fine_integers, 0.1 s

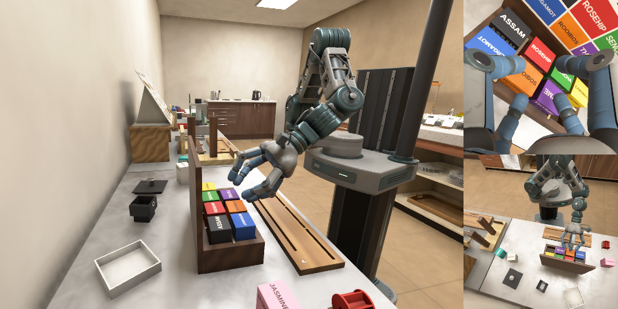R 576 77 138, 75 -23 -62, -30 -96 0, 58, tips 0 -38 157, 38 0 157, 0 38 158, -39 0 158. Camera 870 507 376, -49 -82 -28, -86 51 2
57566,7715,13797,26900,-4087,12997,5755,0,-3824,15690,3836,0,15746,0,3832,15792,-3858,0,15769

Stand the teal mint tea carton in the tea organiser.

56535,3398,15111,27450,-4604,11849,6538,0,-4220,15789,4235,0,15745,0,4236,15792,-4157,0,15768
